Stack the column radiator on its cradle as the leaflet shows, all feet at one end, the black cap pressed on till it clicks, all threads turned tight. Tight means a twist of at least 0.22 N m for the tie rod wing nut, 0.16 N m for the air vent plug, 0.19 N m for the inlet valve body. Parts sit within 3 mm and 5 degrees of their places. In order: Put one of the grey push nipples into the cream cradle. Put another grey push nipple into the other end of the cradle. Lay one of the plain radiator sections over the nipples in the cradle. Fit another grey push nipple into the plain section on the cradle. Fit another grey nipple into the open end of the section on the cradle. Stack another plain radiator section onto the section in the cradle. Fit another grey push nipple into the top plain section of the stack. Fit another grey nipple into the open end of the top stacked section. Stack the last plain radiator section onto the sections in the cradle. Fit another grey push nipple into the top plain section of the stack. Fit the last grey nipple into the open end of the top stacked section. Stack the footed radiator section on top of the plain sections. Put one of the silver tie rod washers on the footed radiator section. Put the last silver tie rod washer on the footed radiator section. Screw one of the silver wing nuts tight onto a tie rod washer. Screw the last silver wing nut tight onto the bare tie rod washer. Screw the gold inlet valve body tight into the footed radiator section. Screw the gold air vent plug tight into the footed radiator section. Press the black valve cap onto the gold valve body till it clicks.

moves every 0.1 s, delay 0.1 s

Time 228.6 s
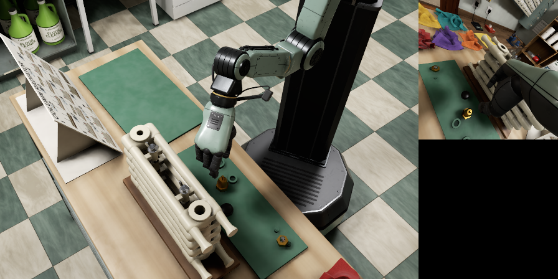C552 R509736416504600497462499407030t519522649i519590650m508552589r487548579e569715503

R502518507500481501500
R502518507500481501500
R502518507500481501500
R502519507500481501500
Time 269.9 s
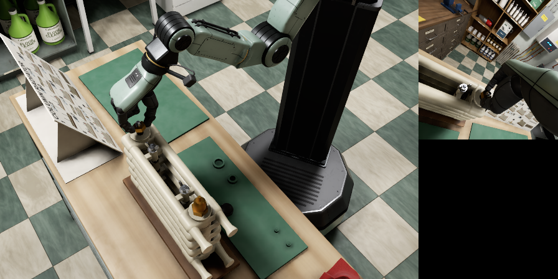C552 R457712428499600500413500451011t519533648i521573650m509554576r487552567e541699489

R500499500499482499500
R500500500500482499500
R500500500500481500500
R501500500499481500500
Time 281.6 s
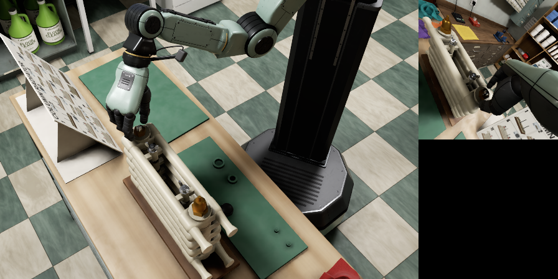C552 R456714429500600500458500409023t520527649i519587650m508552590r487549579e533695494

R500502499498482501500i500498499
R500503500497469501500
R500501500497463500500
R501499500499462500500
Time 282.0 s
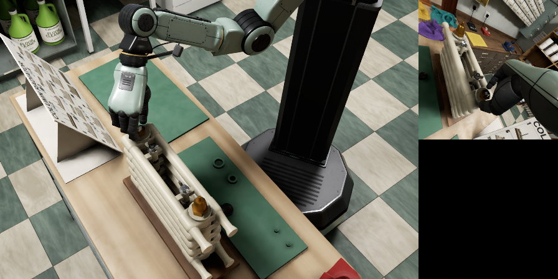C552 R457715428499600498482498402022t520527649i520585650m508552589r487549579e529693495

R501499500500464500500
R500499499500466499500t500501500
R500499500500477499500t500505500i500497500
R500499500i501496500
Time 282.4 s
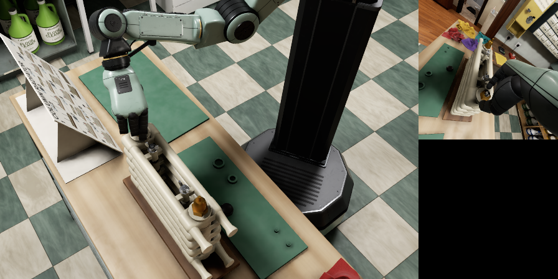C552 R457715428501600497536497407022t520527649i520585650m508552589r487549579e517679491

R500500500500499500500t500505500
R501499500t499505500i500496500
R501499500500500500500t500505500i500496500
R500500500t500500499i500496500
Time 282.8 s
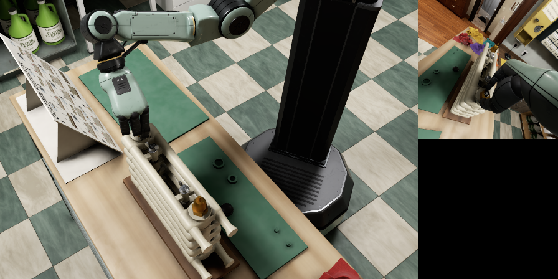C552 R457715428501600497544497410014t519533649i521581650m508552589r487549579e515676490

Rt500499499i500496500
Ri500496500
Rt501506499i501496499
Rt501515497i502488496m500500497r500500497
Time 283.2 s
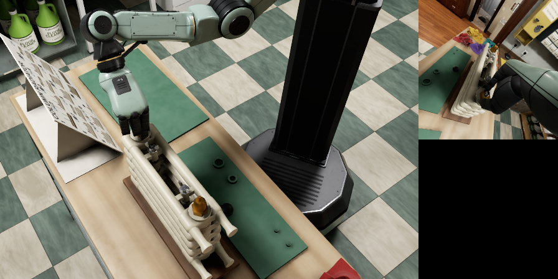C552 R457715428501600497544496410013t519533648i521577650m508552589r487549579e515676490

Rt502522494i503482493m500500496r500500496
Rt502521494i503481494
Rt502521494i503481494m500500496r500500497
Rm500500496r500500497
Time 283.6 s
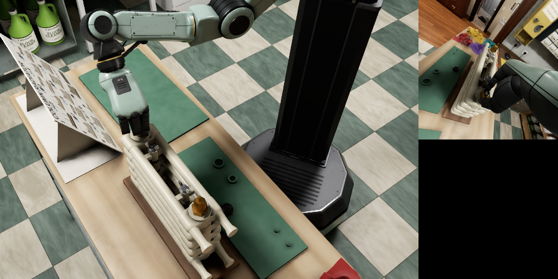C552 R457715428501600497544497410009t520536648i521575649m508552586r487549576e515676490

Rm500500496r500500497
Rm500500496r500501497
Rm500500496r500501497
hold
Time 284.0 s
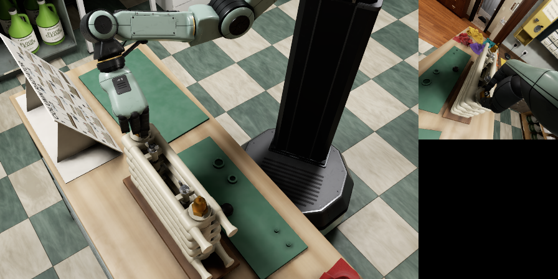C552 R457714428501600497544497410009t520536648i521576650m508552581r487549572e515676490

Rm500501497r500501497
R501501500
hold
Rm500501499r499501499
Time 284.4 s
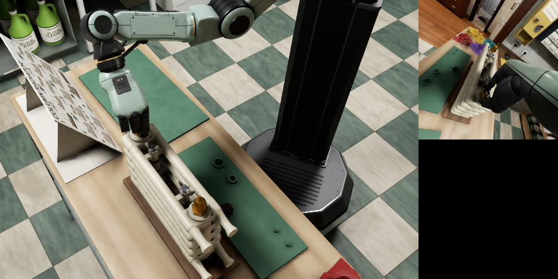C552 R457715428501600497544497410010t519536648i521576650m508553577r487550568e515676490

R500501499
hold
R501501499500504500500
R500501499500516500500
R500501499500527500500
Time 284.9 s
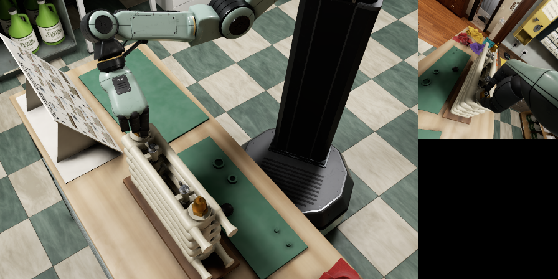C552 R457715428501600497541497409010t519536648i521575650m508554576r486551568e516677490

R501501499500531500500
R500501499500532500500
R500501499500532500500
R500501499500532501500
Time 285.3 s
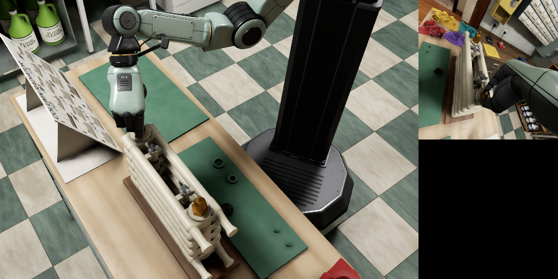C552 R457715428500600497499497400010t518536648i521575650m508554576r486551568e525689494

R500501499500532501500
R500501499500532500500
R499501499500532500500t505521494
R499501500500532501500
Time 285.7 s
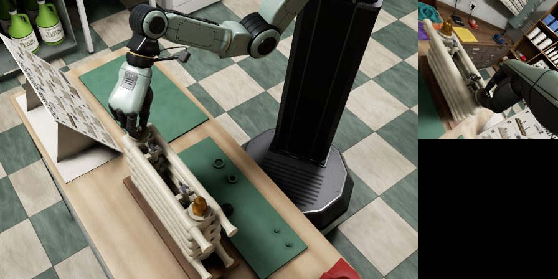C552 R457715428499600497453497412010t518536648i521575650m508554576r486551568e535697495

R500501500500532501500
R500501500500528501500
R500501500500516501500
hold
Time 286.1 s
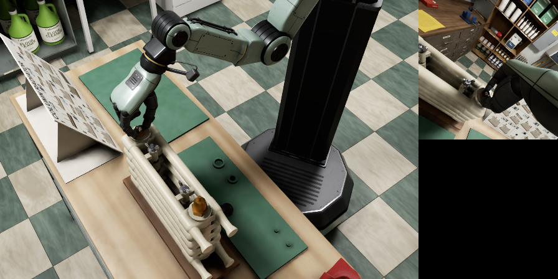C552 R457715428497600498419496442010t519536648i521575650m508554576r486551568e542701492

R500501500501501500500
hold
hold
R500501500500515500500
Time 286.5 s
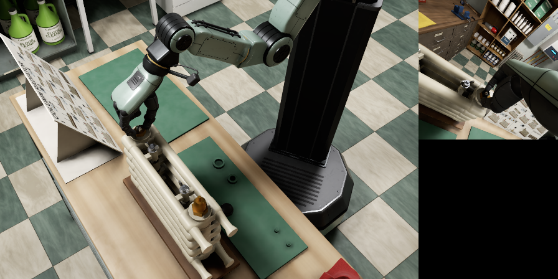C552 R457715428497600498416496446010t519536648i521576650m508554576r486551568e543701492

R500501500500529500500
R500501499500534500500
R500501499500535500500
R500501500501535500500t506521494i502482494
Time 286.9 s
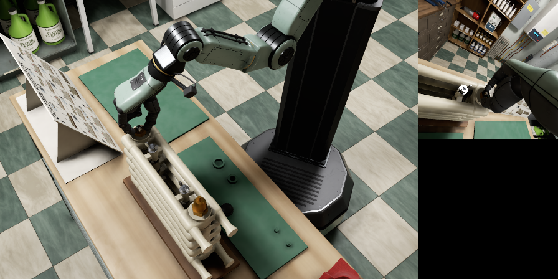C552 R457715428497600499403497477010t518536648i521576650m508554576r486551568e545701487

R500501500501535500500
R500501500501535500500t510520494
R501501501501533500500
R501501502501521500500t513521494i502483494
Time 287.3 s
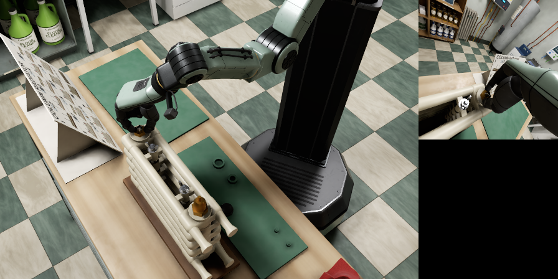C552 R457715428497600500404497528009t514537648i522575650m508554576r486551568e544695478

hold
hold
R500502500500515499500t516525492i502479493
R498503499500528499500t517536485i504468486
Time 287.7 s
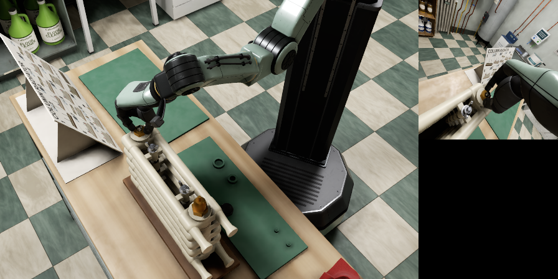C552 R457715428497600501411496545009t513537648i522575649m508554576r486551568e543692474

R498503500501521500500t519538484i505467485
R499503500501508500500t523538483
hold
R501506500500501499500t511526489i505474488
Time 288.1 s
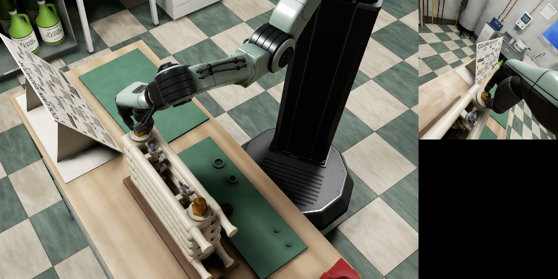C552 R456714428497600503425496566000t512544646i522570648m508554576r486551568e539685469

Rt509526490
Rt507517495i503482493m500500502r501499503
Rt506498500i500500499m500498508r501499506
Rt505486503i498512502m500497510r501496509
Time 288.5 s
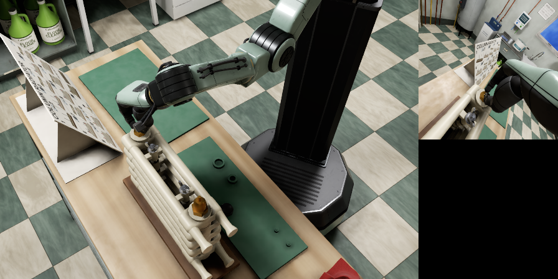C552 R457713428496600503426495567000t514543646i522571648m508554577r486551569e539685469

Rt506483503i498515502m500499509r500497508
Rt507481504i498517503m500500506r500499506
Rt507480503i499507500
Rt508479504i500501500
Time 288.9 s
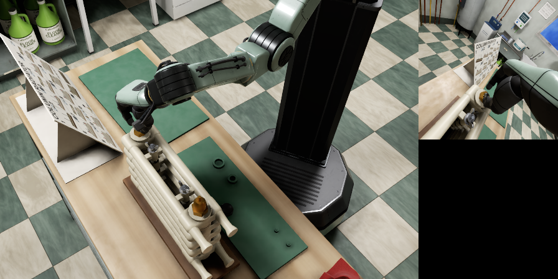C552 R456713429497600503426496567010t516539646i520585650m508552588r487547578e539685469

R500508496t508478503i500498499m500501501
Rt505487502i500498500
R500500499500497500500t498504500
R501498501500483500500t496509499
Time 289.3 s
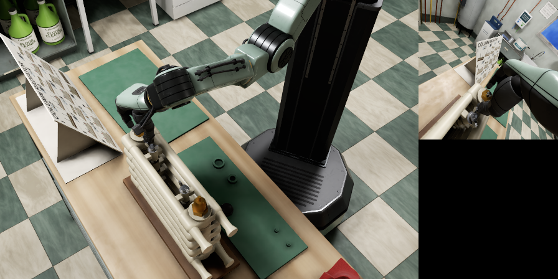C552 R456716427498600503426496567032t524518649i520585650m508552589r487548580e539685469

R502499502499469500500
R502499502499462500500t498504499
R502499501500459500500
R501500500500459500500t500501500
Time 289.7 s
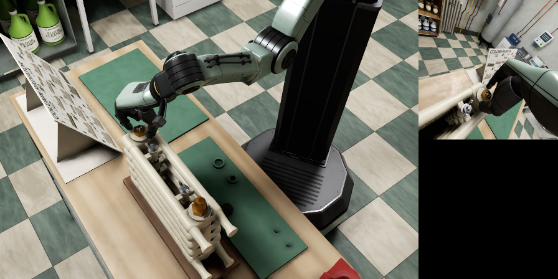C552 R457715428497600502406497534024t520526649i520585650m508553590r487548580e544694477

R501501501499459500500
R500500502499459500500
R500499502499460500500
R500499501499461500500
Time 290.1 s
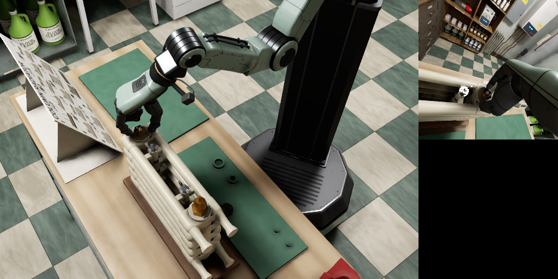C552 R458715428497600501404497472023t520527648i520585650m508553590r487548580e545701488

R500500500499461500500
R499500500499461499500i500499500
R499499500498472499500t500504500i500496500
Ri500495500
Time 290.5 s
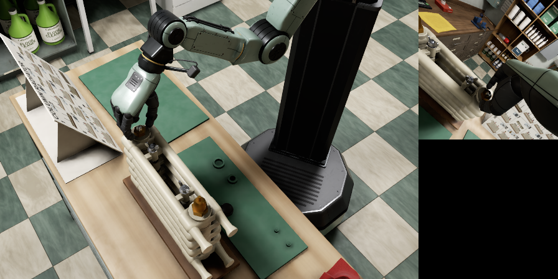C552 R458715428497600499436497423023t520527649i520585650m508553590r487548580e540700494

R500499500499498500500t500504500i501495500
Rt500504500i501495500
Ri501495500
Rt500504500i500495500
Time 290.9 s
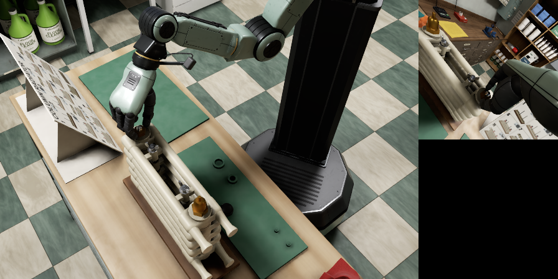C552 R457715428497600497444496417015t520532649i521579650m508553590r487548580e538699495

Rt500504500i499500500
Rt500501500i500497499
Rt500509498i501489497m500500498r500500498
Rt501517495i503481494m500499496r500500496
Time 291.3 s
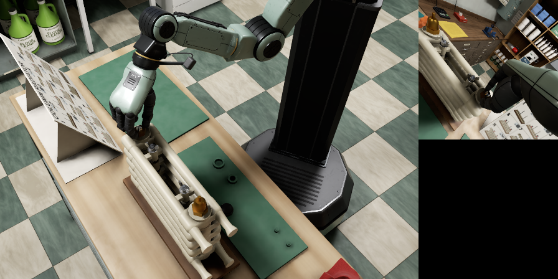C552 R457715428497600497444496417012t520534649i521577650m508553590r487548580e538699495

Rt502520494i504478493
Rm500500496r500500496
Rt501521494i503478493m500500496r500500497
Rm500500496r500500497
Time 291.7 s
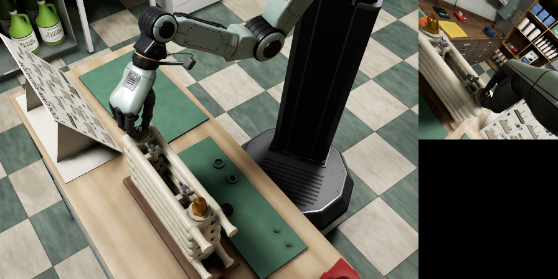C552 R457715428497600497444496417009t520535648i521575650m508552585r487548575e538699495

Rm500500496r500501497
hold
Rm500500496r500501497
hold
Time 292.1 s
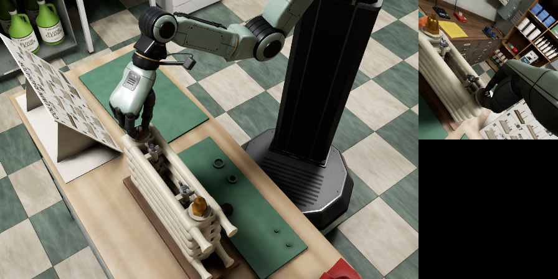C552 R457715428497600497444496417010t520535649i521575650m508553580r487549571e538699495

Ri504478492m500501497r500501497
R500501499500509500500t503532488i506468486
R499502498500523499500t504537484i507463482r499502499
R499502497500532500500t505539484i507463482m500501499
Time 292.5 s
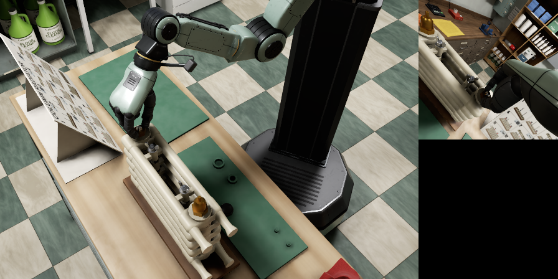C552 R457715428498600497436496423010t518535648i522574650m508554577r487550568e539700495

R499502497501534501500
R498502498500526501500t512539484
R498502500500512501500i505468484r500500499
Rt518538485i505469485
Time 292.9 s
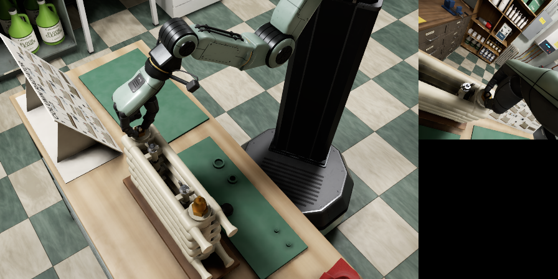C552 R457715427497600498411496455006t509537647i522570649m508554576r486552568e544701490

Rt520538484
Rt519537485
R499502501500496500500t510518495i501485494
R500502502500488500500t500501500i500499500
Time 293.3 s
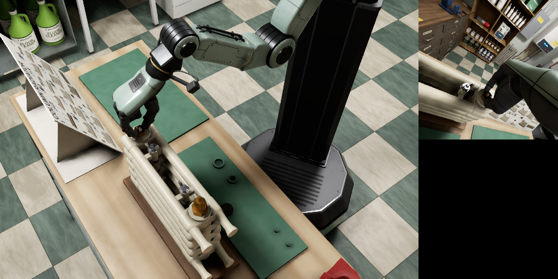C552 R457715427496600498411496455007t509536647i524570649m508554576r486552567e544701490

R500502502500488500500t500501500i500500499
R500501502i500498500
R500497501500499499500t500502499i500498499
R502489499t500501499i500498499
